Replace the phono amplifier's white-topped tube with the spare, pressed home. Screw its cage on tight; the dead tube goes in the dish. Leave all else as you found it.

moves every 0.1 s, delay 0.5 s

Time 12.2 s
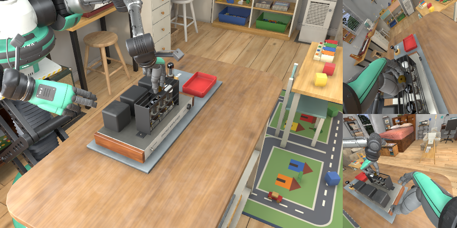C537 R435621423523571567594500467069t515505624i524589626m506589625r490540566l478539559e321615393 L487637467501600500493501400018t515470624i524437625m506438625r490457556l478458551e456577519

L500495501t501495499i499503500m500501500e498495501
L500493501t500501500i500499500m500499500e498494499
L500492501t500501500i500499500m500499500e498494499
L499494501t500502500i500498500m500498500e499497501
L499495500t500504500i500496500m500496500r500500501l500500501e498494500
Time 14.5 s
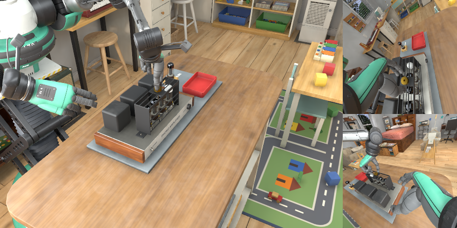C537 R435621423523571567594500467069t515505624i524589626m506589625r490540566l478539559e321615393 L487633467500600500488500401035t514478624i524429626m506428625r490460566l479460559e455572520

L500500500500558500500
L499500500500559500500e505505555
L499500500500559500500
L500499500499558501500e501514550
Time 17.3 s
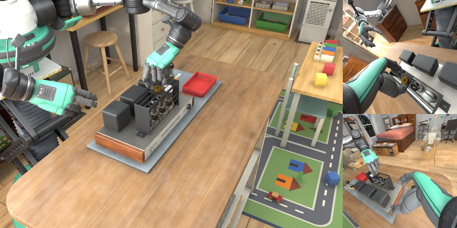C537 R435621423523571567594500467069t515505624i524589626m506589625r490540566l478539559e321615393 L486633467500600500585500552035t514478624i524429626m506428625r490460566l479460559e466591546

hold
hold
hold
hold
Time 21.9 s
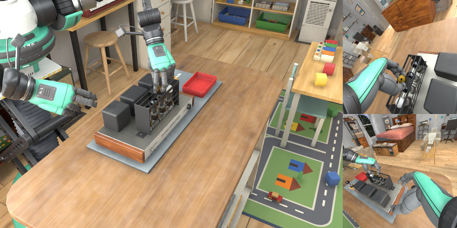C537 R435621423523571567594500467069t515505624i524589626m506589625r490540566l478539559e321615393 L487636467500600499463501593019t514473625i527440625m505438625r490457556l478458551e462583573

Lt501504500i497493500m501495500r500502504l500502504
L500498500m501499501r500502506l501502506
Lr500501505l500501504
Lr500501505l501500504
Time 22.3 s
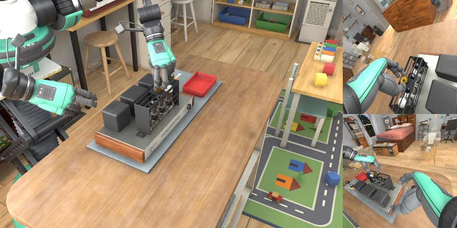C537 R435621423523571567594500467069t515505624i524589626m506589625r490540566l478539559e321615393 L487633467501600500463501593024t514474624i527436625m505434625r490457556l478458551e462582573

Lr500500502l500500502
Lr500500502
Lr500500501
hold
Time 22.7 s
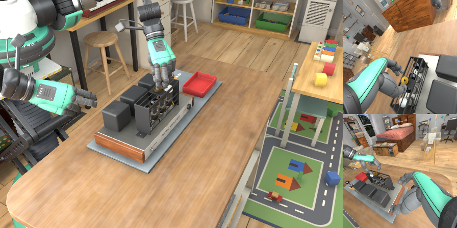C537 R435621423523571567594500467069t515505624i524589626m506589625r490540566l478539559e321615393 L487633467501600500463501593035t515478624i524429625m506428625r490460563l479461557e462582573

hold
L500500501501519500500
L499500501501537500500
L500500500500548501500e506510485
L499500499499548501500
L499499499499549500500
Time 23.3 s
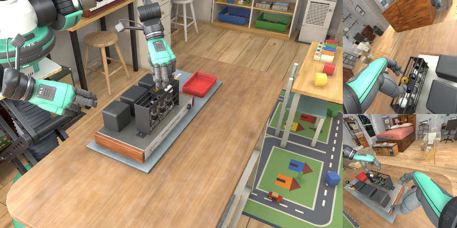C537 R435621423523571567594500467069t515505624i524589626m506589625r490540566l478539559e321615393 L487633467501600500463500593035t515478624i524429625m506428625r490460566l478461559e462582573

L498500500499549500500
L499500500499549500500
L499500500500546500500e503503454
L499500500500531500500
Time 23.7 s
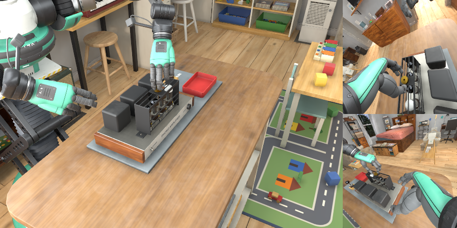C537 R435620423523571567594500467069t515505624i524589626m506589625r490540566l478539559e321615393 L487633467500600501519499598035t515478624i524429625m506428625r490460566l478461559e464586568

L500500500501514500500
L500501502501504500500
L500499501500502499500
L500499501500503499500
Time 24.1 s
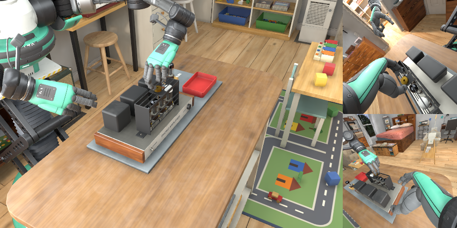C537 R435621423523571567594500467069t515505624i524589626m506589625r490540566l478539559e321615393 L486633467500600500576500566035t515478624i524429625m506428625r490460566l478461559e466590552

L500500500
L500503500
L500505500
L500506500
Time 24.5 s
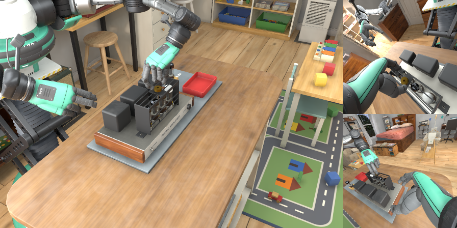C537 R435621423523571567594500467069t515505624i524589626m506589625r490540566l478539559e321615393 L486633467500600500584500555035t515478624i524429625m506428625r490460566l478461559e466590548

L500506500
L499506500
L499505500500501500500
hold
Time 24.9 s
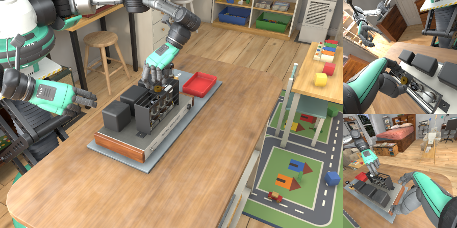C537 R435621423523571567594500467069t515505624i524589626m506589625r490540566l478539559e321615393 L486634467501600500585499553035t515478624i524429625m506428625r490460566l478461559e466590547

hold
hold
hold
hold
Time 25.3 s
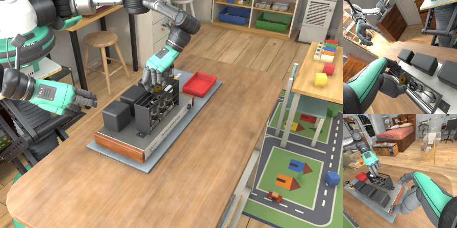C537 R435621423523571567594500467069t515505624i524589626m506589625r490540566l478539559e321615393 L486636467501600500585499553035t515478624i524429625m506428625r490460566l478461559e466591547

hold
L501501500500499500500t500496500i499504500m500505500
L501502500
L501502501500498500500i500504500m500506500
Lt500497500i500504500m500506499
L500500500500498500500t500497500i500504500m500506500
Lt500497500i500504500m500502500
L500499500500498500500t500499500i500504500m500499500
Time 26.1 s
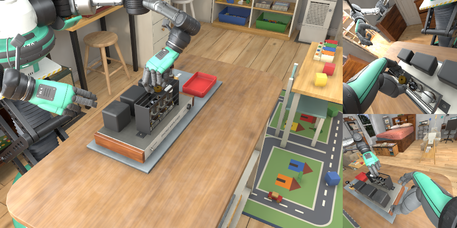C537 R435621423523571567594500467069t515505624i524589626m506589625r490540566l478539559e321615393 L486637467501600500585499553029t515475624i523431625m506432626r490460566l478461559e466591547

L500499501500495500500t500501500i500505500
L500500500500476500500t500494498i499502499m500505498r500500499e500496526
L501500500500456500500t501487497i499505498m500508497r500500497l501500497
L501499501500443500500i499504498
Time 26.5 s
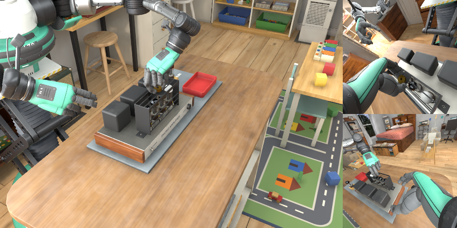C537 R435621423523571567594500467069t515505624i524589626m506589625r490540566l478539559e321615393 L486637467500600500584499555022t515473624i524436625m506437626r490460566l478461559e466592548

L501498501500441500500t502487497i499506498m499507498r500500497e491487547
L500499500499445499500t502486496i499508497m499508497r500500497l501499497
L500499500499449499500t502485495i499509497m499509496
L500499500499452500500t502482494i498510497m500509496r500500497
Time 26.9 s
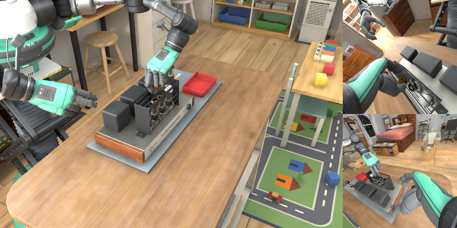C537 R435621423523571567595500467069t515505624i524589626m506589625r490540566l478539559e321615393 L487637467501600501563499577020t514472624i524437625m507438625r490460565l479461559e466590557

L500499500499452500500r500500497l500500498e496483502
L500499500500452500500t502482495m500508497l500500498
L500499499500448500500i499509497r500499497l500500498e504493484
L501499499500443500500
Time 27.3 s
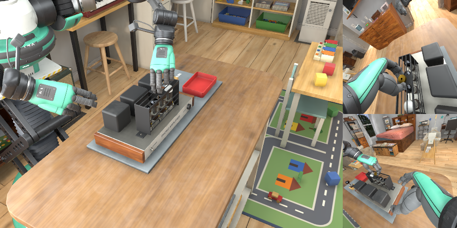C537 R435620423523571567594500467069t515505624i524589626m506589625r490540566l478539559e321615393 L487637467501600501484499599018t515471624i524437625m506439625r491460561l479460555e463585571

L501499499500440499500e506491460
L501499499501440499500r499499499l500499499
L500499499501440500500e501488444
L500499500501440500500e497488444
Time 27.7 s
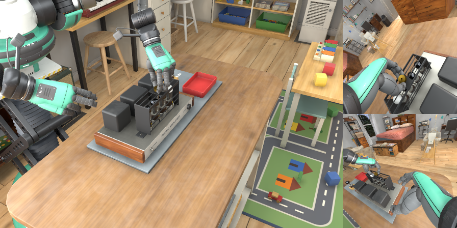C537 R435620423523571567595500467069t515505624i524589626m506589625r490540566l478539559e321615393 L487637467500600500432499573018t515471624i523437625m506439625r491460558l479460553e463580570

L501499500501440500500t504481494r500499499l500499499
Re500499500 L500500500501440500500e492499446
Re500500500 L500500500501440501500e486492446
L500500500501440500500e483493450
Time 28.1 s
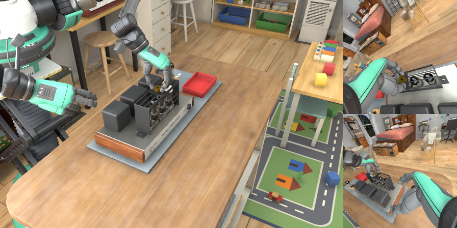C537 R435620423523571567594500467069t515505624i524589626m506589625r490540566l478539559e321615393 L487637467500600499400500500018t514472624i524438625m506439625r490459557l479459551e464577553

L500499500501440500500e484500455
L500500500501443501500t505480494i499507498r500499500
L500500500500462501500
hold
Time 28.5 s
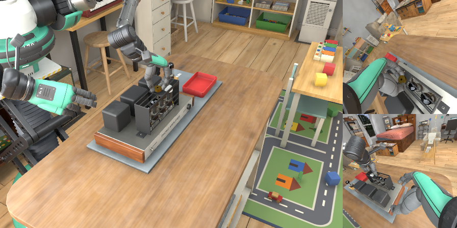C537 R435621423523571567594500467069t515505624i524589626m506589625r490540566l478539559e321615393 L487637468500600499432500427018t514472624i524438624m506439625r490458556l478458551e460574532

hold
hold
L501498500t504486496i499506498m500506497
L501495501t501495499i499502499m500502499
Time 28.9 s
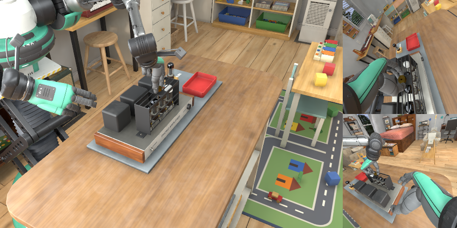C537 R435621423523571567594500467069t515505624i524589626m506589625r490540566l478539559e321615393 L487637467501600500499500400018t514471624i524438625m506439625r490457556l478458551e455577518

L501494501t500501500i500499500m500499500
L501492501t500501500i500499500m500499500e498493498
L500492500t501501500i500498500m500498500
L499494500t500502500i500497500m500497500
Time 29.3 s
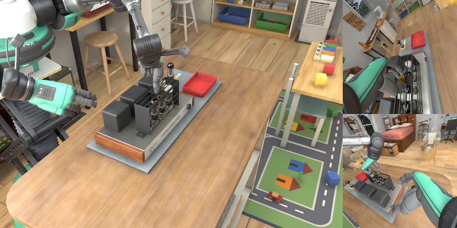C537 R435621423523571567594500467069t515505624i524589626m506589625r490540566l478539559e321615393 L487637467501600500499500400018t514471624i524438625m506439625r490457556l478458550e455577518

L499494499t500506500i500493500m500492500r500501504l500501503
L499495500t501504500m500492500
L499496500i500495501r500502507l501502506
Ll500501503
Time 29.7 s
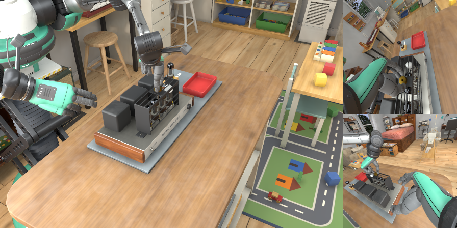C537 R435621423523571567595500467069t515505624i524589626m506589625r490540566l478539559e321615393 L487635468501600500499500400021t514473624i524437625m506437625r490457556l478458550e454575518

Lr499500503
Lr500500502l500500502
Lr500500502
hold
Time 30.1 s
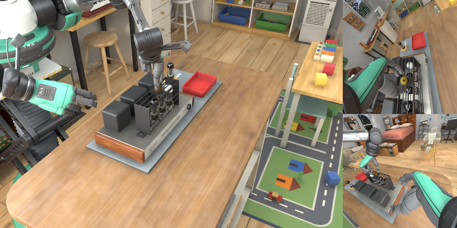C537 R435620423523571567594500467069t515505624i524589626m506589625r490540566l478539559e321615393 L487633468500600500499500400033t515478624i524430625m506429625r490458560l478460554e454574518

Lr500500502l500500502
Lr500501501
hold
L500500500500512500500l501500501e500493504
L501500500500534500500
L501499500500551500500e503476528
L500499501500558500500
L500498500500559500500e504478541
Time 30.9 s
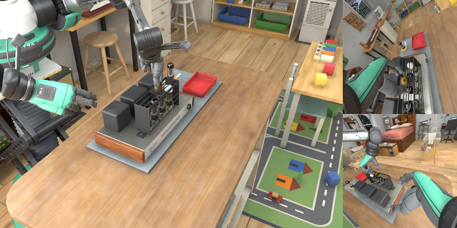C537 R435621423523571567594500467069t515505624i524589626m506589625r490540566l478539559e321615393 L487633467500600500499500400034t515478624i524429626m506428625r490460566l478461559e454574518

L500499500499559500500
L500500500500559500500
L500499500500558500500e506498553
L500499500500558500500
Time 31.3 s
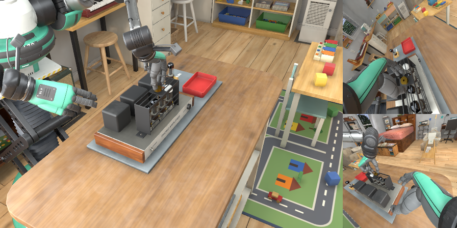C537 R435621423523571567594500467069t515505624i524589626m506589625r490540566l478539559e321615393 L487633467500600500452500412034t515478624i524429626m506428625r490460566l479461560e456567527

L500500500499559501500e502508554
L500500500499558501500
L500500500499556500500
L500500501499552500500
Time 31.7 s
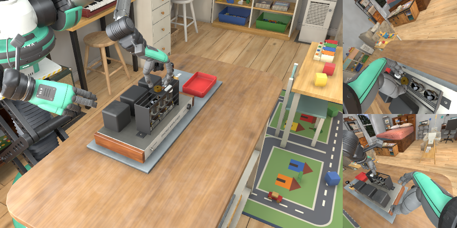C537 R435621423523571567594500467069t515505624i524589626m506589625r490540566l478539559e321615393 L487633467500600500403500476034t515478624i524429626m506428625r490460566l479461560e459563546

L501500501499549500500
L501500500500546501500
L501500500500546501500e507529504
Re500500500 L500500500500548501500e510537495
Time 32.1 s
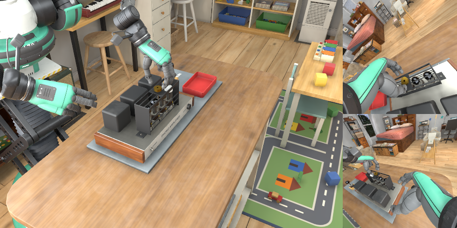C537 R435621423523571567594500467069t515505624i524589626m506589625r490540566l478539559e321615393 L487633467500600501416500554034t515478624i524429626m506428625r490460566l479461560e460568566

L501501501500550501500
L500501501500554501500
L499501500499558501500
L498500500499560501500
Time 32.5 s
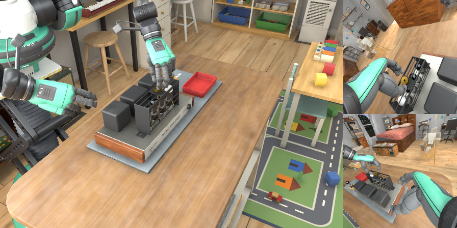C537 R435620423523571567594500467069t515505624i524589626m506589625r490540566l478539559e321615393 L487633467501600501468499595034t515478624i524429626m506428625r490460566l479461560e462578572

L498500499499552501500
L499500500500531500500
L500500500501513500500
L500500502501504499500
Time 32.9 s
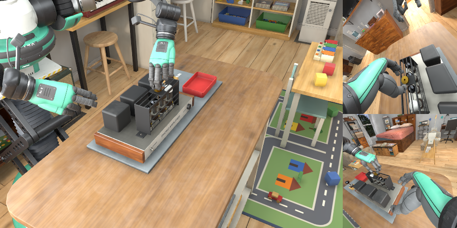C537 R435620423523571567594500467069t515505624i524589626m506589625r490540566l478539559e321615393 L487633467501600501538499593034t515478624i524429626m506428625r490460566l479461560e465588562

hold
L500500500500502500500
L500500499500502500500e500495496
L500503499e500497498
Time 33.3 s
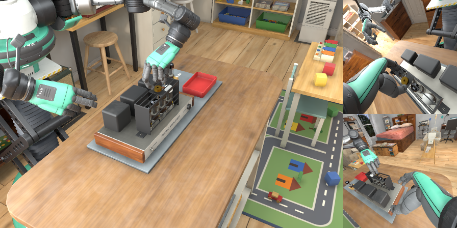C537 R435621423523571567594500467069t515505624i524589626m506589625r490540566l478539559e321615393 L486633467500600500583500556034t515478624i524429626m506428625r490460566l479461560e466591548

L500505501
L500508501
L500506501
L499505500
